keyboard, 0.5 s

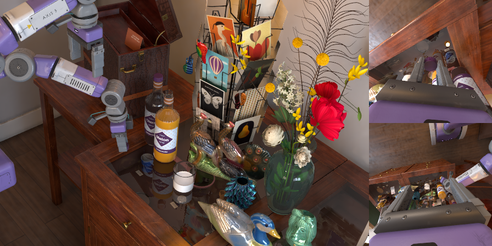R -203 858 1263, 0 100 0, -66 0 75, 94. L -122 1325 1464, 14 99 1, -4 0 100, 32. Camera 1450, 4 64 77, 100 -7 0

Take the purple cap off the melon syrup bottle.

R> r16 L> r16 x8
